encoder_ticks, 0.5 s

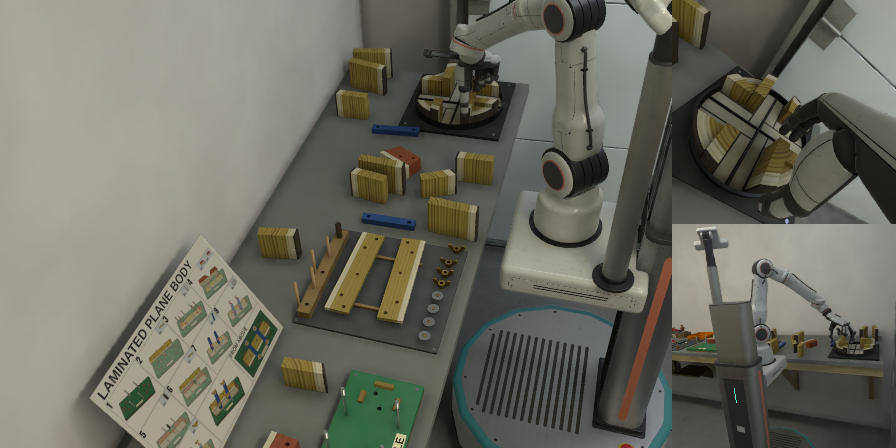R joints 44 5 123 -60 41 73, 382 -422 954, 0 0 -100, 0 -100 0, 103, tips 21 4 177, 34 128 178, 9 128 178, -14 58 94, -30 56 84. Torso joints 496. Base. Camera 51 1382 2164, 30 -67 -68, -94 -32 -9
2546,2102,3450,1363,2509,2881,103,21,4,177,34,128,178,9,128,178,-14,58,94,-30,56,84,496,0,0,2048

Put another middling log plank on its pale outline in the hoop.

2546,2075,3432,1399,2545,2813,103,21,4,177,34,129,178,9,128,178,-14,58,93,-30,55,84,496,0,0,2048
